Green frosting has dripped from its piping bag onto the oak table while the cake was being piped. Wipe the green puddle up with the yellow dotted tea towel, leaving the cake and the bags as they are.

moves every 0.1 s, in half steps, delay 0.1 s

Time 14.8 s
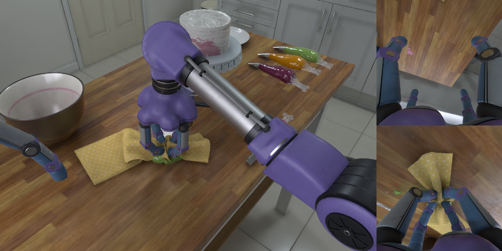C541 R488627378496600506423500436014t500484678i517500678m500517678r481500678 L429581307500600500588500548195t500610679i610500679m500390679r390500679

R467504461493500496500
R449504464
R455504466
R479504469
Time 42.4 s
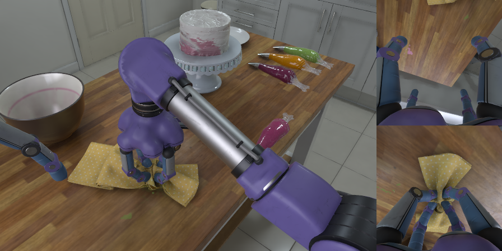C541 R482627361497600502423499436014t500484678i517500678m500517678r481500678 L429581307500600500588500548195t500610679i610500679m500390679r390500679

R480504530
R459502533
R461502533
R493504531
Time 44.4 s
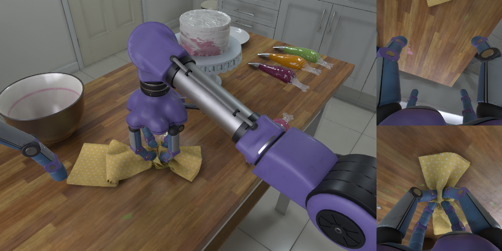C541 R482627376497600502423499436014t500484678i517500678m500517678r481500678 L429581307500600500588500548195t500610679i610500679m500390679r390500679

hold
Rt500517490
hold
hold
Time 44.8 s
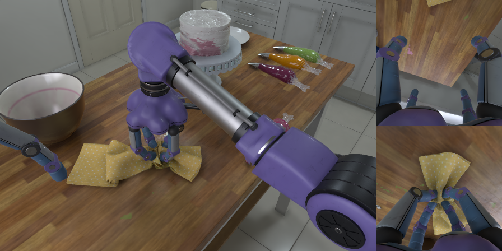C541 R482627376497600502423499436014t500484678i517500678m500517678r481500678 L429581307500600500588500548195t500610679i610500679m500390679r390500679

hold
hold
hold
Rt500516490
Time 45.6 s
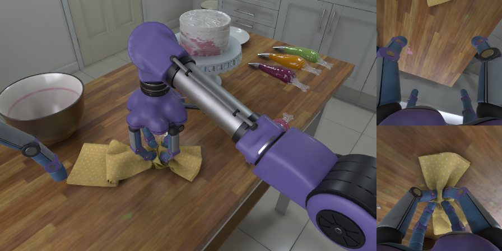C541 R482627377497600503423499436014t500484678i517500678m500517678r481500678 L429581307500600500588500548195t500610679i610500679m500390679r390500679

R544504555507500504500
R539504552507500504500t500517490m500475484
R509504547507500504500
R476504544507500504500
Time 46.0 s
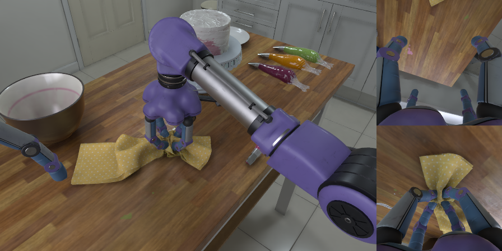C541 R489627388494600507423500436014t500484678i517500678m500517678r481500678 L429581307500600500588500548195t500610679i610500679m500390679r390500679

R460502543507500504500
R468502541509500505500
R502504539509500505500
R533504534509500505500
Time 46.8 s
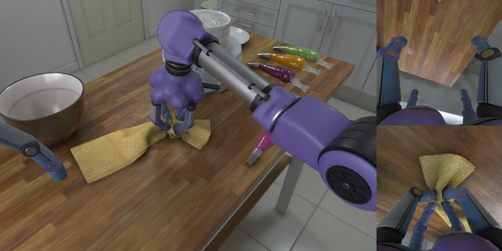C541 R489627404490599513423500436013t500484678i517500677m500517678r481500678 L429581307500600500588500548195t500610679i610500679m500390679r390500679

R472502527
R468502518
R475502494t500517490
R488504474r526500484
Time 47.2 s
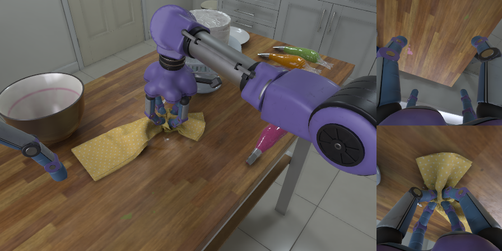C541 R484627407489599513423500436013t500484678i517500677m500517678r481500678 L429581307500600500588500548195t500610679i610500679m500390679r390500679

R513506471
R532504475
R519504469
R492504460498500499500r525500484
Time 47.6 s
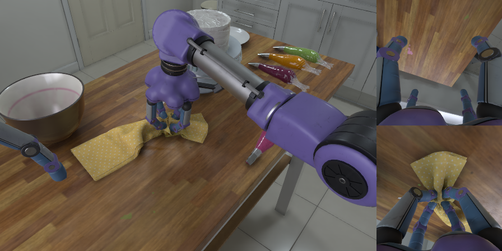C541 R487627402489598514423501436013t500484678i517500677m500517678r481500678 L429581307500600500588500548195t500610679i610500679m500390679r390500679

R484502448495500497500
R498504442491500495500
R514504443491500495500
R517504440492500493500
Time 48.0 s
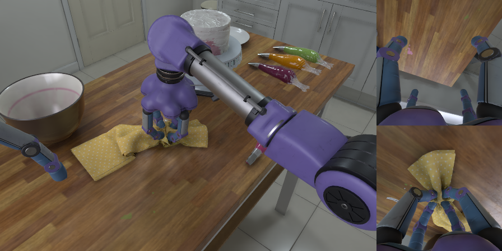C541 R486627391491599511423500436013t500484678i517500677m500517678r481500678 L429581307500600500588500548195t500610679i610500679m500390679r390500679

R499504425491500492500
R474504405488500493500
R459502393490500494500
R458504392491500492500
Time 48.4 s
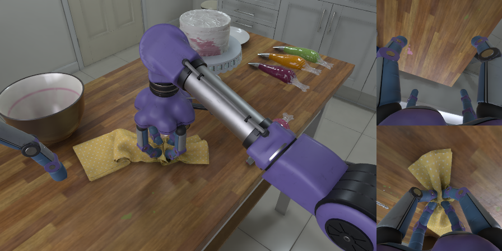C541 R483627373495600506423500437013t500484678i517500677m500517678r481500678 L429581307500600500588500548195t500610679i610500679m500390679r390500679

R459504391491498492500
R459504391491498492500
R465504397
R468504406495500497500
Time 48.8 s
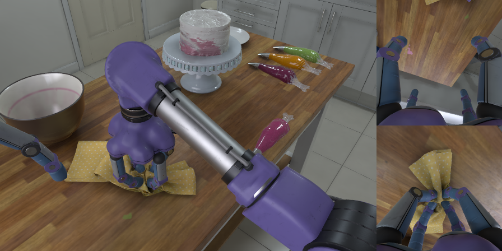C541 R474627351499600501423500436013t500484678i517500677m500517678r481500678 L429581307500600500588500548195t500610679i610500679m500390679r390500679

R470504426
R472504446
R497504466
R519504476
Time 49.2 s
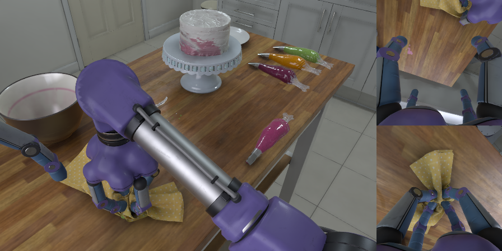C541 R470627339500600500423500436013t500484678i517500677m500517678r481500678 L429581307500600500588500548195t500610679i610500679m500390679r390500679

R507504492
R476504504
R462504512
R474502517
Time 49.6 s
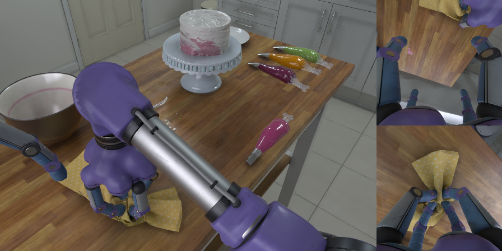C541 R467627339501600500423500436013t500484678i517500677m500517678r481500678 L429581307500600500588500548195t500610679i610500679m500390679r390500679

R502502520
R528504527
R540504545
R536504560
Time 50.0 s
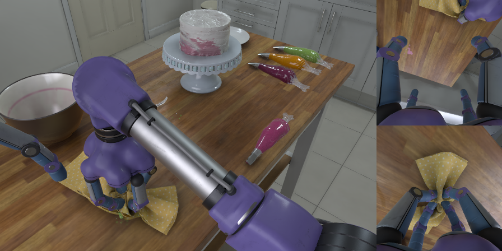C541 R470627345500600500423500436013t500484678i517500677m500517678r481500678 L429581307500600500588500548195t500610679i610500679m500390679r390500679

R523504547
hold
R502502504
hold
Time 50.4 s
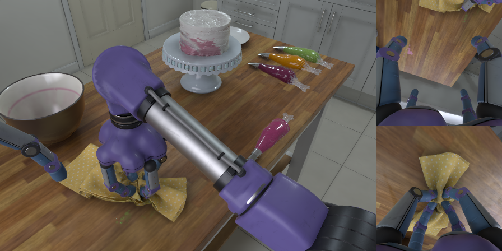C541 R473627351500600499423500436013t500484678i517500677m500517678r481500678 L429581307500600500588500548195t500610679i610500679m500390679r390500679

hold
hold
hold
hold
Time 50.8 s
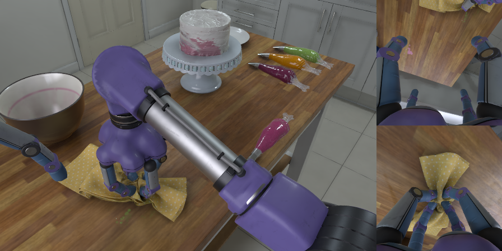C541 R473627351500600500423500436013t500484678i517500677m500517678r481500678 L429581307500600500588500548195t500610679i610500679m500390679r390500679

Rt500507494i487500490m500485490r515500490
Rt500479501i517500500m500516500r485500500
Rt500457502i543501502m500543502r461500502
Rt500453502i550501503m500551502r454501502
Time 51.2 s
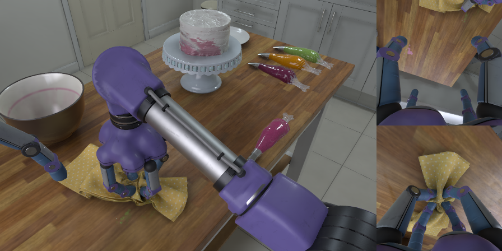C541 R473628351500600500423500436044t500466679i530500677m501530677r470500678 L429581307500600500588500548195t500610679i610500679m500390679r390500679

Rt500466500i541501502m499542501r456500501
Rt500475498i526500499m499526499r468500498
Rt500490499i517500498m499516498r477500497
Rt500497500i512500498m500508499r490500498
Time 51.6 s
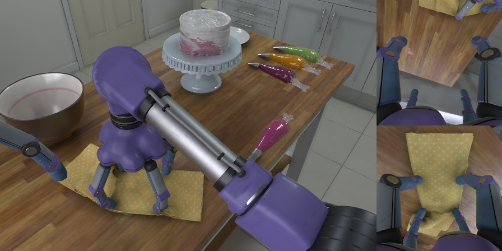C541 R473628351500600500423500436126t500427678i572500679m500572678r424500678 L429581307500600500588500548195t500610679i610500679m500390679r390500679

Rt500503501i499500500m500497500r504500501
R500496500t500511499i480500499m500481499r521500500
R500494500t500520497i464500496m500467496r535500497
R500492500t500525495i460500491m500462492r539500492
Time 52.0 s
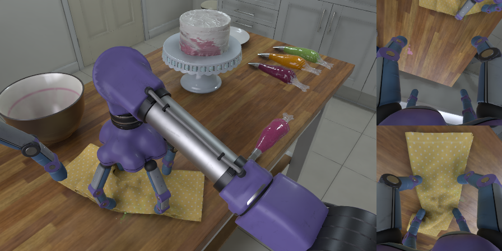C541 R473627351500600500423500436101t500438678i559500677m500559677r439500677 L429581307500600500588500548195t500610679i610500679m500390679r390500679

R500490500t500492502i511500502m500511502r492500502
R500484500t500483503r479500504
R500470500502500501500
R499454502502500504500
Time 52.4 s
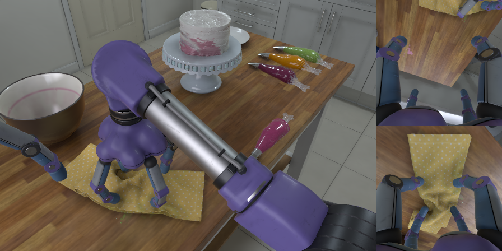C541 R473623351500600500423500436115t500432679i567500679m500566679r434500679 L429581307500600500588500548195t500610679i610500679m500390679r390500679

R497438501506500509500
R496424502511500513500
R496416502513500517500
R495414504514500520500
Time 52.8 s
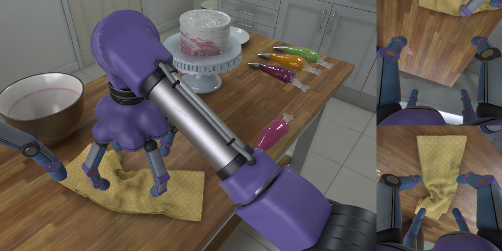C541 R472608352491599508423498436120t500430679i570500679m500570679r431500679 L429581307500600500588500548195t500610679i610500679m500390679r390500679

R495430504513500517500
R496450502509500512500
R497472501505500508500
hold
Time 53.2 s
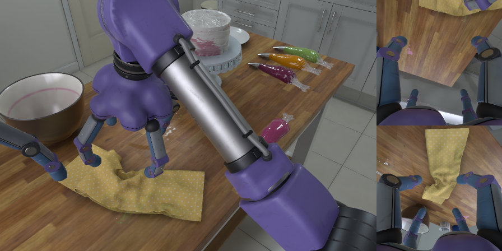C541 R471597352481597515424494436120t500430679i570500679m500570679r431500679 L429581307500600500588500548195t500610679i610500679m500390679r390500679

hold
hold
hold
hold
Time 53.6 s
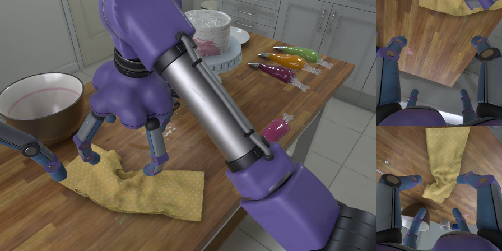C541 R471597352480597515424494436120t500430679i570500679m500570679r431500679 L429581307500600500588500548195t500610679i610500679m500390679r390500679

hold
hold
hold
hold
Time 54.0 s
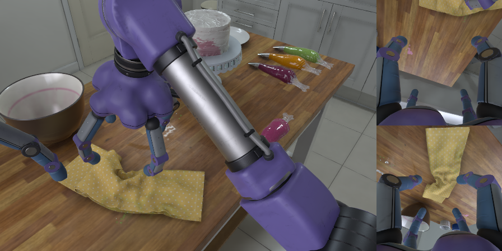C541 R471597352480597515424494436120t500430679i570500679m500570679r431500679 L429581307500600500588500548195t500610679i610500679m500390679r390500679

hold
hold
hold
hold
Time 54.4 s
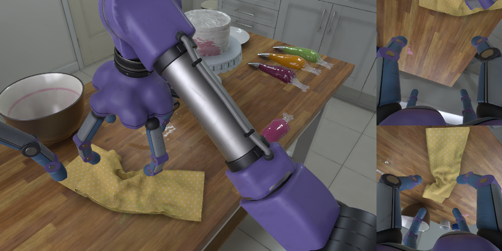C541 R471597352481597515424494436120t500430679i570500679m500570679r431500679 L429581307500600500588500548195t500610679i610500679m500390679r390500679

hold
hold
hold
hold
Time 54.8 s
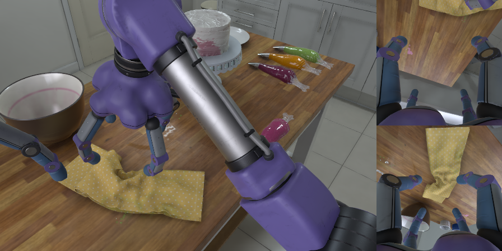C541 R471597352480597515424494436120t500430679i570500679m500570679r431500679 L429581307500600500588500548195t500610679i610500679m500390679r390500679

done
